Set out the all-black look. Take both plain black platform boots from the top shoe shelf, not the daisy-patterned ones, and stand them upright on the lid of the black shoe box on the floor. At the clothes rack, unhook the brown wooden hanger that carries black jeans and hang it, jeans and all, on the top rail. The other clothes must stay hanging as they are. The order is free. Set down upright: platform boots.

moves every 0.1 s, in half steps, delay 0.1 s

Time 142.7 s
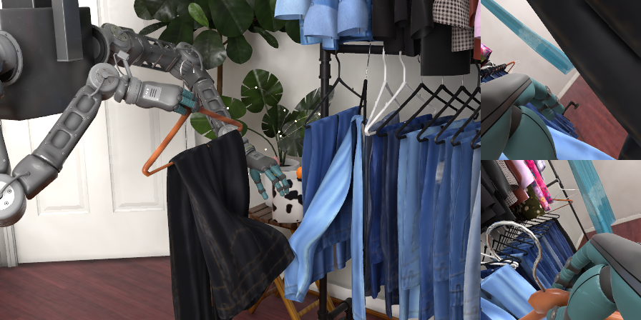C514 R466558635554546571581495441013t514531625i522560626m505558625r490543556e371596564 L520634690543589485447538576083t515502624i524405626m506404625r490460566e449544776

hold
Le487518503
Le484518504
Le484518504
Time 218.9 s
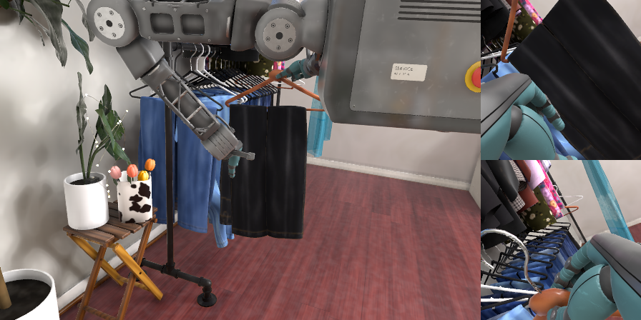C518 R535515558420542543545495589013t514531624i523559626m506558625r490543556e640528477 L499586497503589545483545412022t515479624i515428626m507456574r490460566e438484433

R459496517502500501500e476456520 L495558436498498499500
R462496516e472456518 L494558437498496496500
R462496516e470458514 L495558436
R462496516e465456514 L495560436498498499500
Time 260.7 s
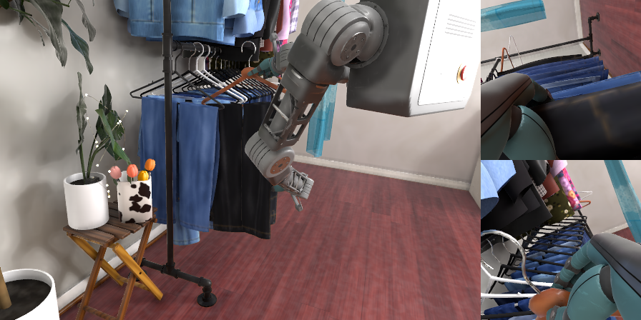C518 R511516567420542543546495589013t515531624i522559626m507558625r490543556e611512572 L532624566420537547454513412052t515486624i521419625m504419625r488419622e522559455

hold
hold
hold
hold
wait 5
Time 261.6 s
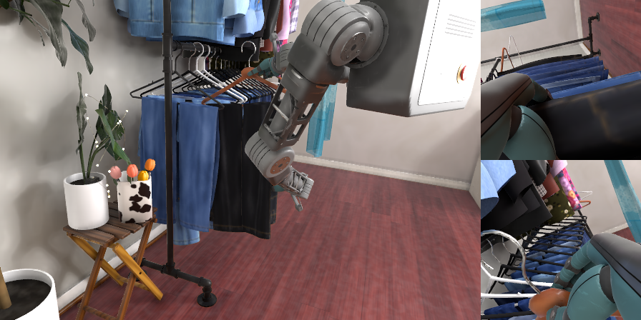C518 R511516567420542543546495589013t515531624i522559626m507558625r490543556e611512572 L532624566420537547454513412052t515486624i521419625m504419625r488419622e522559455

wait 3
Lt500495500i500505500m500505500r500505500
hold
Lt500495500i500505500m500505500r500505500
Lt500496500i500505500m500505500r500505500
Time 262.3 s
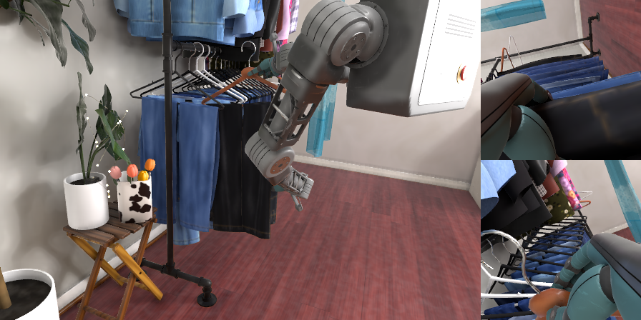C518 R511515567420542543546495589013t515531624i523559626m507558625r490543556e611512572 L532624566420537547454513412044t515482624i521424625m504424625r488424622e522559455

Lt500496500i500505500m500505500r500505500
Lt500496500i500505500m500505500r500505500
Lt499496500i500505500m500505500r500505500
Ri498484493m498486492 Lt499496500i500505500m500505500r500505500
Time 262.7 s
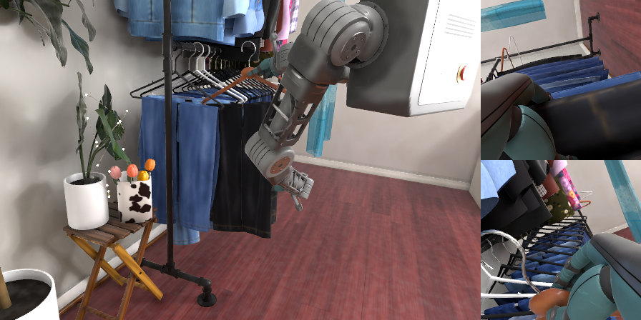C518 R511515567420542543546495589013t515531624i523559626m507558625r490543556e611512572 L532624566420537547454513412033t516478624i521430625m504430625r488430622e522559455

Lt500496500i500505500m500505500r500505500
Lt500495500i500505500m500505500r500505500
Lt500495500i500505500m500505500r500505500
Lt500495500i500505500m500505500r500505500
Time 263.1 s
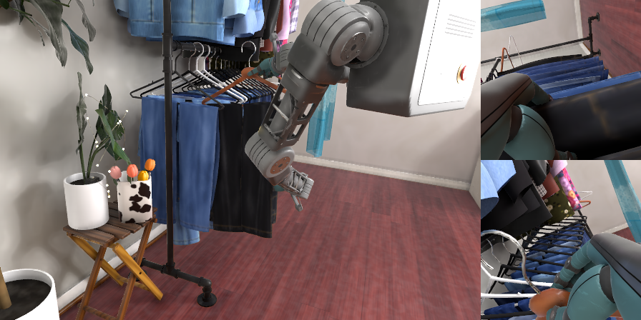C518 R511515567420542543546495589013t515531624i523559625m507558625r490543556e611512572 L532624566420537547454513412022t515473624i521436625m504436625r488436622e522559455

Lt500495500i500505500m500505500r500505500
Lt500495500i500505500m500505500r500505500
Lt500495500i500506500m500505500r500505500
Lt500495500i500506500m500505500r500505500
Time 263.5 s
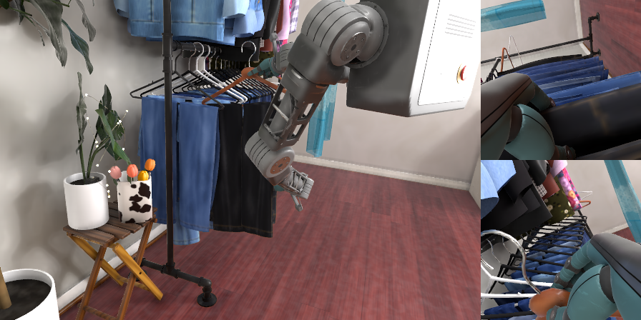C518 R511515567420542543546495589013t515531624i523559625m507558625r490543556e611512572 L532624566420537547454513412010t515467625i521442626m504442625r488442622e522559455

Lt500494500i500506500m500505500r500505500
Lt500494500i500506500m500505500r500505500
Lt500493500i500507499m500505500r500506500
Lm500506499r500506500
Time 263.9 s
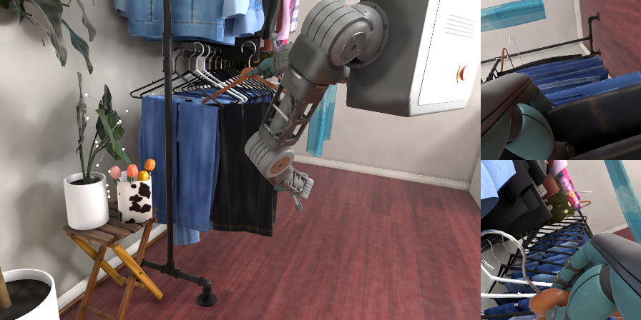C518 R511516567420542543546495589013t515531624i523559625m507558625r490543556e611512572 L532624566420537547454513412003t515465626i521447626m504447626r487448622e522559455

Lt501491497m500502499
Lt502478492i499511495m500504497r500503499
Lt504466486i498518492m501507496
Lt505460482i497521490m501509495
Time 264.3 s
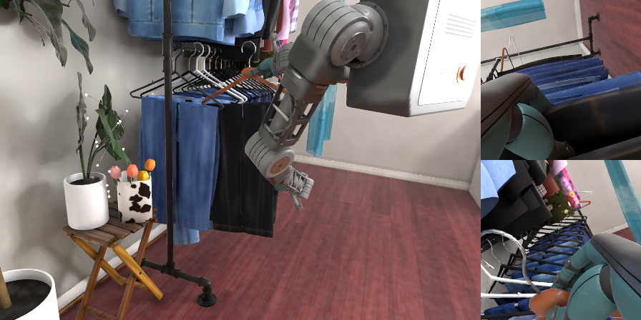C518 R511516567420542543546495589013t515531624i523559625m507558625r490543556e611512572 L532624566420537547454513412001t515466626i522449626m504450625r487451622e522559455

R497496501
R492496502 L493498503t505461482r502506497
R483496504e490516489 L487496506
R472496506e483526482 L481494507
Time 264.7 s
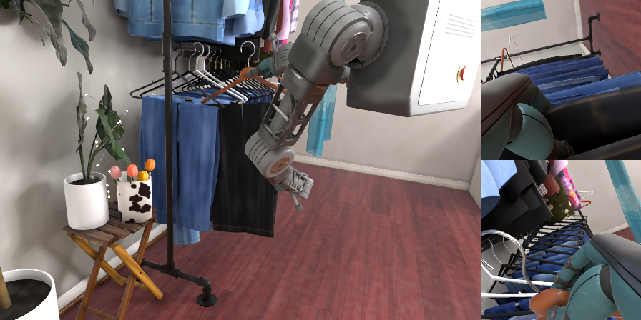C518 R510515567420542543546495589013t515531624i523559625m507558625r490543556e611512572 L531624566420537547454513412001t515465626i522449626m505450625r487451622e521558455

R467498508e479528477 L477494507r501504498
R464496508502502501500e477526476 L476494509
R466496509e475526475 L478492510
R466498509e477522476 L478492510
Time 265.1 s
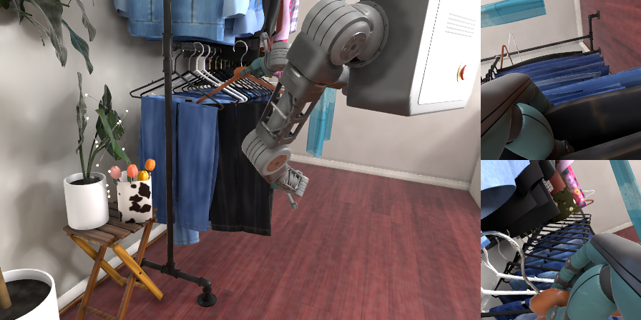C518 R503515569421542544547495588013t515531624i523559625m507558625r490543556e607518568 L527623567420537547454513412001t515465626i522449626m505450625r488452622e519557455

R466496509 L478492510
R466496509 L478492510
R463496510 L478492510
R464496508501502503500 L476492509
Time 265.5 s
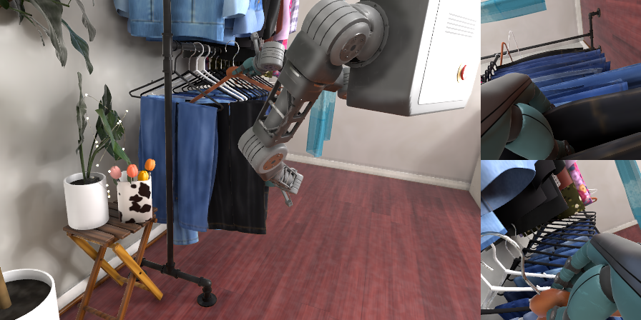C518 R496516571421542544547495588013t515531624i523559625m507558625r490543556e602520564 L522622569420538547454513412001t515465626i522449626m505450625r488452622e517556456

R464494508 L476492509
R464496508 L476492509
R465496511 L478492510500498500500e487492506
R466496509502500504500 L478492510
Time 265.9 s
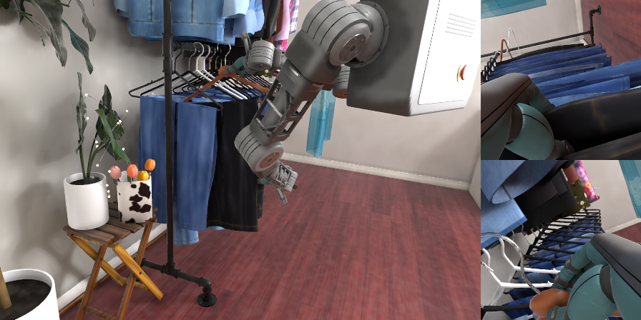C518 R489515572421542545548496588013t515530624i523559625m507558625r490543555e596519560 L518620570420537547454513412001t515465626i522449626m505450625r488452622e515555456

R469494509 L479492508
R474494507 L482494506
R481496504 L488498504
R491496504i499485494m498487493
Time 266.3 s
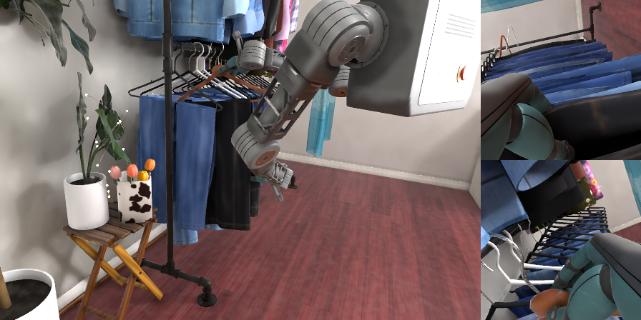C518 R482515574421541545548495588013t514530624i523559625m507558625r490543555e592517558 L514619572420538546455513412001t515465626i522449626m505450625r488452622e512554457

Re497492501 L498498503
R499496502502500504500
Ri497486494m501488494
hold
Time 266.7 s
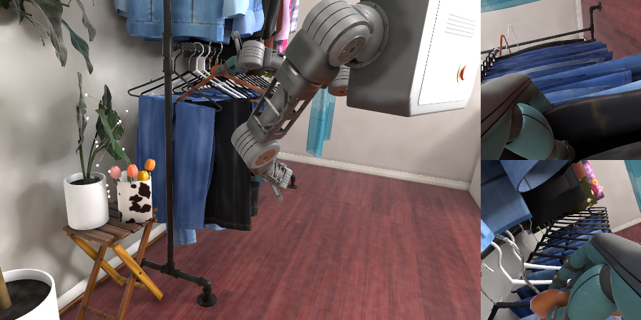C518 R482515575421541546548495588013t514531624i525559625m504558625r490543555e591517557 L513619572420538546455513412001t515465626i522449626m505450625r488452622e512554457

hold
hold
hold
hold
